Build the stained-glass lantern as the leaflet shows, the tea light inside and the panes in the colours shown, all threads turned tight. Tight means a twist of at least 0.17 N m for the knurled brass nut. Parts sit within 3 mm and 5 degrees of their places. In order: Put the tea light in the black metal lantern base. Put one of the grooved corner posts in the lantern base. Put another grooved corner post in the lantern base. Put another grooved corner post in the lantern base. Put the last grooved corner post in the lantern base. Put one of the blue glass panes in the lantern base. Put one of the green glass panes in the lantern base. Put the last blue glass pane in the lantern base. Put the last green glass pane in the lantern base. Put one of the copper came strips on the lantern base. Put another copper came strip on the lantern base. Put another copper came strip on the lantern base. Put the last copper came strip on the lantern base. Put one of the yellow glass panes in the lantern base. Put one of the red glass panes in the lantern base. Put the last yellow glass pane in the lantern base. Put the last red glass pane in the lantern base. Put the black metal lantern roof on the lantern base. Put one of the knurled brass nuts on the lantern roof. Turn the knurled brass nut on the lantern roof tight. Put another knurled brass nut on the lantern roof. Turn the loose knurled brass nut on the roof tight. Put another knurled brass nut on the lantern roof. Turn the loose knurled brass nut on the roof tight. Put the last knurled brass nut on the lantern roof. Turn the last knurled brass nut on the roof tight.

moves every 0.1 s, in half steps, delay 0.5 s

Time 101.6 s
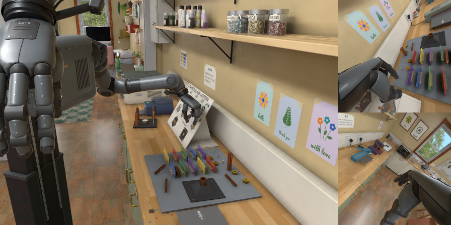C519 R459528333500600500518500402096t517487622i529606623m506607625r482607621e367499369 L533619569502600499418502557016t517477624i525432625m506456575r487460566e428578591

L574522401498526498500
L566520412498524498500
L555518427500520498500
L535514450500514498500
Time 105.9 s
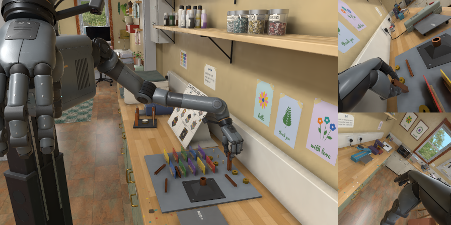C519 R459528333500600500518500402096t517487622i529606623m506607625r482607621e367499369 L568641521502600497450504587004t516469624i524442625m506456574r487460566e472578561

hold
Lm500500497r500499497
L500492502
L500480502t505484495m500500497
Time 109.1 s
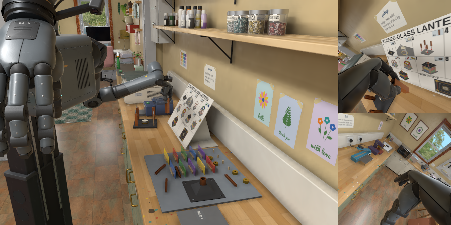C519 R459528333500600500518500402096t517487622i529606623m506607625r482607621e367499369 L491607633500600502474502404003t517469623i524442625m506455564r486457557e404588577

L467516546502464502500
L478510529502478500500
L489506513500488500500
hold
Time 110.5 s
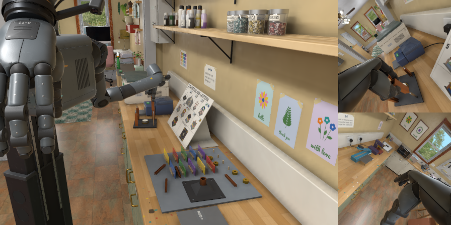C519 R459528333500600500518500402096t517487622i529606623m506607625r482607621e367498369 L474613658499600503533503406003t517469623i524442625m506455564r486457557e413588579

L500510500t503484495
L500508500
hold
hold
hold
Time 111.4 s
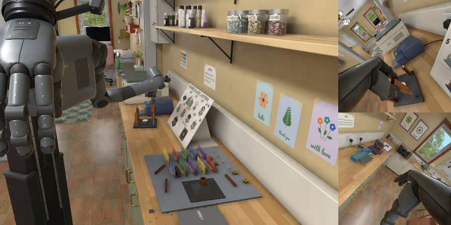C519 R459528333500600500518500402096t517487622i529606623m506607625r482607621e367498369 L474617658497600503532504405003t516469623i524442625m506455564r486457557e412588579

L498544500
L500558500e496504494
L498568500
L498564502
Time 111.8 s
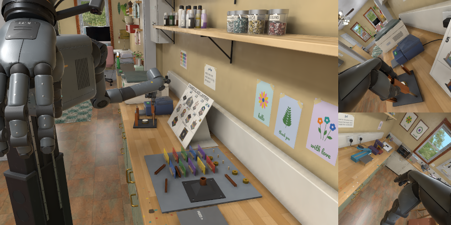C519 R459528333500600500518500402096t517487622i529606623m506607625r482607621e367498369 L474620658497600503532504405003t516469623i524442625m506455564r486457557e413589578

L498550502
L496532502
L498520500
L498514500
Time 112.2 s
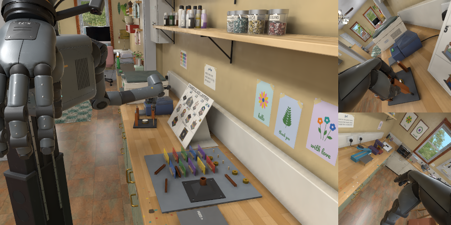C519 R459528333500600500518500402096t517487622i529606623m506607625r482607621e367499369 L474632658497600503532504405004t516469623i524443625m506455564r486457557e412590576

L498510502
hold
hold
hold
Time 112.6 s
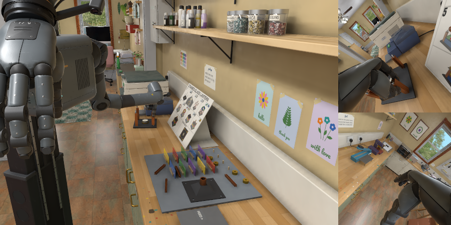C519 R459528333500600500518500402096t517487622i529606623m506607625r482607621e367499369 L474640658497600503532504405004t517469623i524443625m506455564r486457557e413591575

Lt503487496i499512495
Lt501495499i500504499
Lt500501500i500499500
Lt500501500i500499500
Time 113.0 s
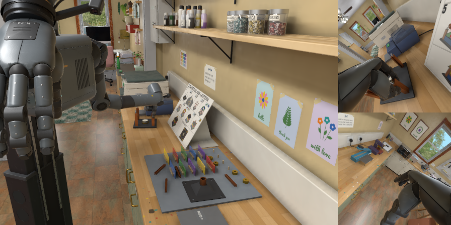C519 R459528333500600500518500402096t517487622i529606623m506607625r482607621e367499369 L474641658498600503531504405004t517470624i524443625m506455564r486457557e413591575

Lt500501500i500498500
Lt500502500i500498500
Lt501505500i501493500m500500502r500501501
Lt501507500i501491500m500501505r500501505
L502500498t501505500m500500506
Lt500501500m500500506r500501505
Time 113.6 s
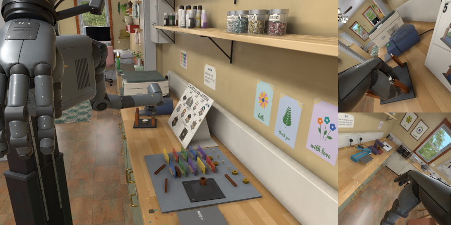C519 R459528333500600500518500402096t517487622i529606623m506607625r482607621e367499369 L474641658497600503532504405008t516472624i525441625m506455564r486457557e413591575

R498500500 Lt500497500m500500506r500501505
Lr500501504
Lr500501503
Lm500500501
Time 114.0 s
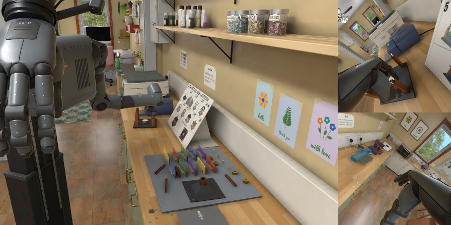C519 R459528333500600500518500402096t517487622i529606623m506607625r482607621e367499369 L474641658497600503532504405017t517478624i525433625m506456568r487458561e413591575

hold
R502500500 L498500502r500500501
hold
hold
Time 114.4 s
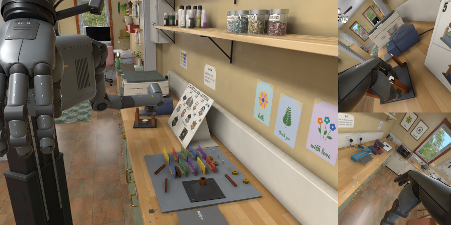C519 R458528333500600500518500402096t517487622i529606623m506607625r482607621e367498369 L474641658497600503532504405015t517476624i525432625m506456574r487460566e413591575

hold
L500486500
L500470500
L500448498
L500434498
L500442500
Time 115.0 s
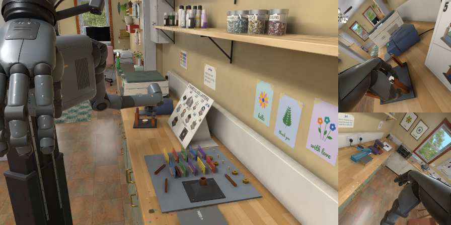C519 R459528333500600500518500402096t517487622i529606623m506607625r482607621e367499369 L474641658497600503532504405015t517476624i525432625m506456574r487460567e413591575

L500462500
L500482500
hold
hold
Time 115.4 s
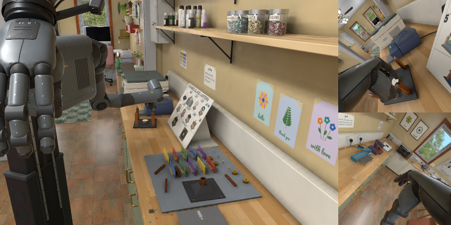C519 R459528333500600500518500402096t517487622i529606623m506607625r482607621e367499369 L474629658498600503532504405015t517476624i525432625m506456574r487460567e412590576

hold
L500500500t499504501i501494501m500500505
Lt499515502i502482502m500495523
Lt500528500i502474500m500472543
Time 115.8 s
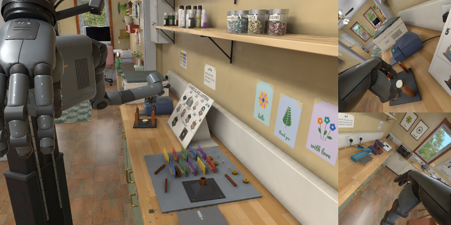C519 R459528333500600500518500402096t517487622i529606623m506607625r482607621e367499369 L474626658497600503532504405015t517476624i525432625m506456574r487460567e412590576

Lt500531497i503470497m500448542
Lt501523496i502479496m500448525
Lt500512497m500463506
Lm500482500
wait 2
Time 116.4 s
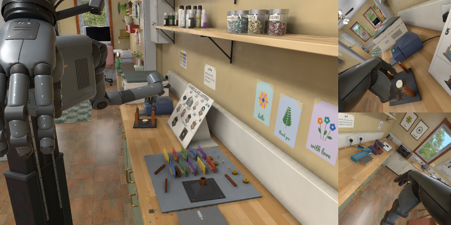C519 R459528333500600500518500402096t517487622i529606623m506607625r482607621e367499369 L474626658497600503532504405053t517496625i527410627m506442610r487460567e412590576

hold
L505500490500504500500t500488502i499505501m500506500e492498501
L511502479500510500500t500482502i499511501m500512500
L521506457500520500500t500483501i499510500m500512500
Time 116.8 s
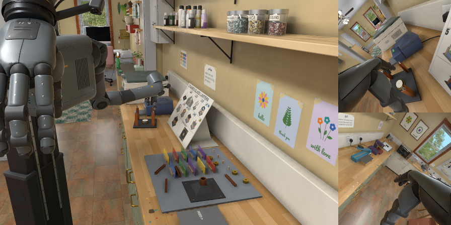C519 R459528333500600500518500402096t517487622i529606623m506607625r482607621e367499369 L474626658497600503532504405096t517512622i529396624m506394625r487460567e412590576

L532510436500528500500t500488500i499507499m500512500
L546512413498538498500t500488500i499507499m500512500
L555514397498546498500t500486500i499510500m500512500
L557514389498550498500t500485500i499511500m500512500e466504474
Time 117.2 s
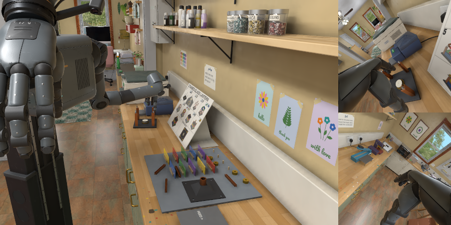C519 R459528333500600500518500402096t517487622i529606623m506607625r482607621e367499369 L475626656497600503528504404086t517503624i528402626m506399625r487460567e411590576

L559516384498554498500t500489500i499511500m500512500e467500480
L562518382498554498500t500492500i499511500m500512500e473500482
L561518384500554498500t500493500i499512500m500512500
L561518384500554498500t500498500i499511500m500505500
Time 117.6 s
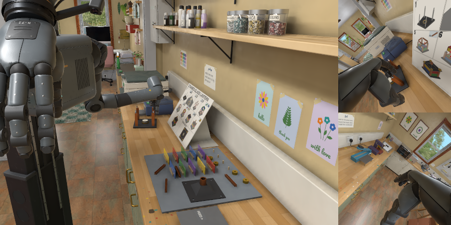C519 R459528333500600500518500402096t517487622i529606623m506607625r482607621e367499369 L484628639499600503502503400056t517486624i527413625m506414625r487460567e405592570

L561516384498552498500t500497500i499507500m500505500
L561516384498552498500t500499499i500502499m500502499
L561516384500554496500t500493499i500503499m500505499r500500498e509500511
L561516384500554496500t500499500i500502500m500501500r500500499e517500515
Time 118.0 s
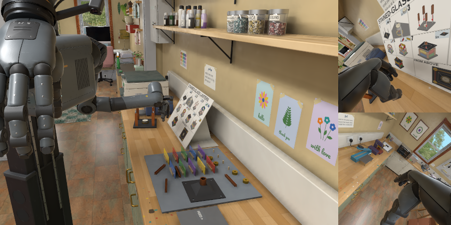C519 R459528333500600500518500402096t517487622i529606623m506607625r482607621e367499369 L497632613502600504463504407029t517474624i526428625m506429625r487460567e400592566

L561518384500554498500t500495499i500504500m500503500r500500499e527502514
L561516386502554498500t500502500i500499500m500500501r500500501e537504512
L557516393502550496500i500499500e541504513
L550514407500542496500t500503501
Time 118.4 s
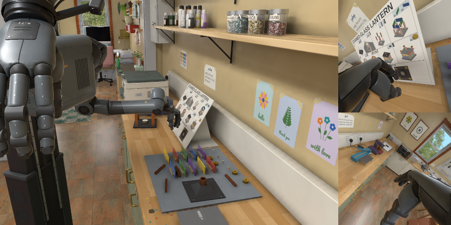C519 R459528333500600500518500402096t517487622i529606623m506607625r482607621e367499369 L512635585505600503427506432017t517469623i525435624m506435624r487460566e400593565

L541510426500534498500
L527506452500524498500
L516504473500514498500
L507502488500506500500
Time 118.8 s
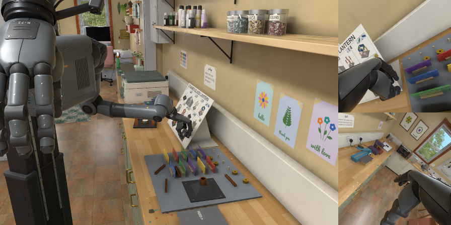C519 R459528333500600500518500402096t517487622i529606623m506607625r482607621e367499369 L523638564507600503409507460017t517469623i525436624m506436625r487460566e408593568

hold
L500500500
hold
hold
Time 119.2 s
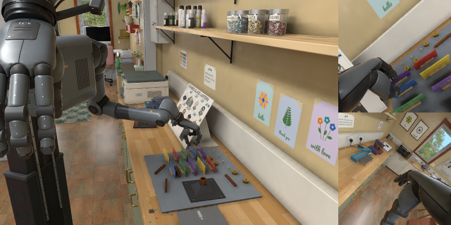C519 R459528333500600500518500402096t517487622i529606623m506607625r482607621e367499369 L529640552509600502403509478019t517471624i525435625m506435625r487460567e414594569

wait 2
L500510502
L502520502
L502532502
L502538500
L500534500
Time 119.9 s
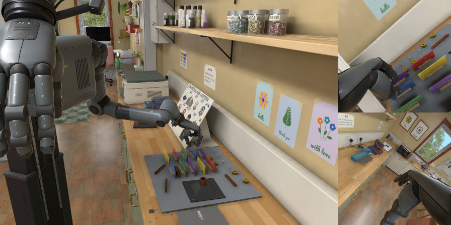C519 R459528333500600500518500402096t517487622i529606623m506607625r482607621e367499369 L529640551509600502403509479019t517471624i525435625m506435625r487460567e414594569

L500526500
hold
L500504500
hold
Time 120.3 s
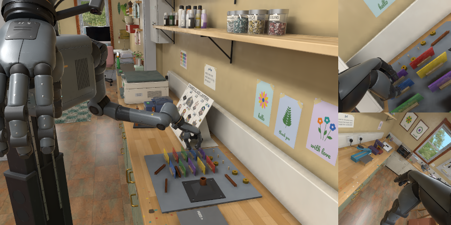C519 R459528333500600500518500402096t517487622i529606623m506607625r482607621e367499369 L530647551508600502403509479019t517471624i525435625m506435625r487460567e414595567

hold
Lt500494500i500505500m500506500
hold
Lt500494500i500505500m500506500
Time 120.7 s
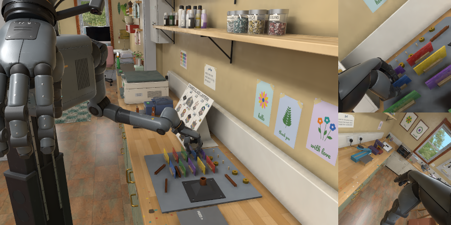C519 R459528333500600500518500402096t517487622i529606623m506607625r482607621e367499369 L530650551509600502403509479019t517471624i525436625m506436625r487460567e414595566

Lt500495500i500505500m500506500
Lt500495500i500505500m500506500
Lt500495500i499505500m500506499
Lt500498500i499506500m500502499
Lt501491497i500504498m500505497r500500499
Lt502483493i499507496m500509495r500500497
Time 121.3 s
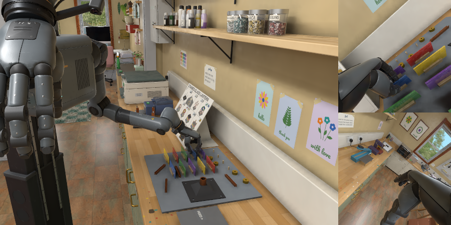C519 R459528333500600500518500402096t517487622i529606623m506607625r482607621e367499369 L530650551509600502403509479006t517464624i525441625m506443625r487460567e415595566

Lt503476489i499509495m500511494
Lt503478490m500511494r500500497
Li499511496m500512494r500500497
Lr500500497
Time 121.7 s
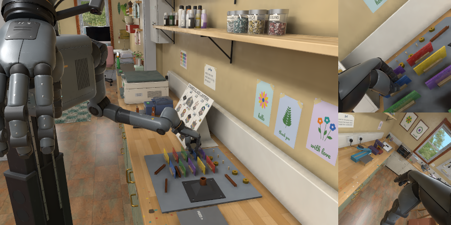C519 R459528333500600500518500402096t517487622i529606623m506607625r482607621e367499369 L530649551509600502403509479000t517462624i524446625m506446625r487460566e415595566

Lr500500497
hold
L500492500t503478491r500499497
L500480500
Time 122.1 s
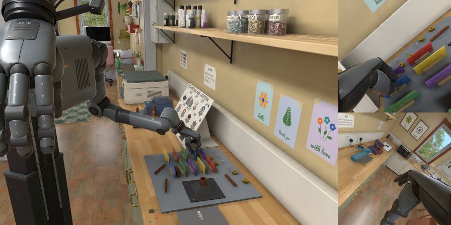C519 R459528333500600500518500402096t517487622i529606623m506607625r482607621e367499369 L530650551508600502403509479000t517460623i524446624m506446625r487459563e414595566

L500462502
L500438506r500499498
L503416520500502500500e504482536
L505402540
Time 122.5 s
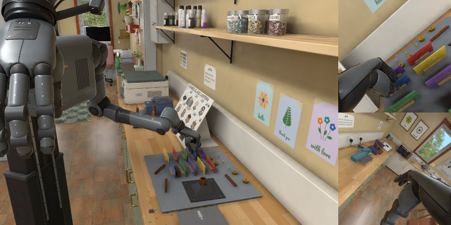C519 R459528333500600500518500402096t517487622i529606623m506607625r482607621e367499369 L530649551509600502403509479000t517460623i524446624m506447625r487459559e414595566

L504394558500504500500
L502394570500504502500
L497398580500506502500
L490404588
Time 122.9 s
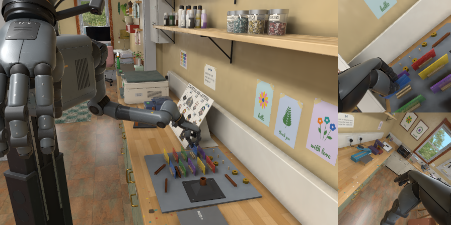C519 R459528333500600500518500402096t517487622i529606623m506607625r482607621e367499369 L530637553509600502403509479000t517460623i524446625m506447625r487458557e415593571

L484412593500504500500
L478420599500504500500
L471430606500504500500
L465442612500504500500
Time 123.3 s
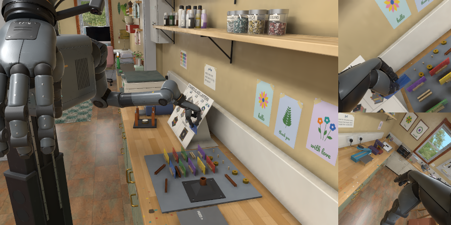C519 R459528333500600500518500402096t517487622i529606623m506607625r482607621e367499369 L530615568509600501402509482000t517460623i524446625m506447625r486458556e416586582

L459454614500504500500
L455464615500504500500
L450474617500504500500
L447486617500504500500
